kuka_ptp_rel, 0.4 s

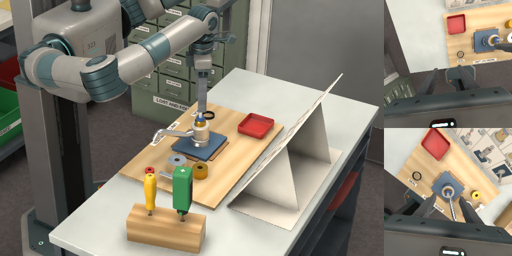R joints 110 26 -86 101 -70 99 -137, 554 -81 172, 1 0 -100, 56 -83 1, 73. L joints 119 36 -83 108 -59 105 -102, 486 159 253, 0 0 -100, 1 -100 0, 63. Torso joints 595. Camera 1344 -1508 1150, -42 72 -55, 86 51 1

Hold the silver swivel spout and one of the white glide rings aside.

R: PTP_REL {A1 -1.81, A2 1.53, A3 -0.26, A4 3.14, A5 -2.23, A6 -2.67, A7 1.88}
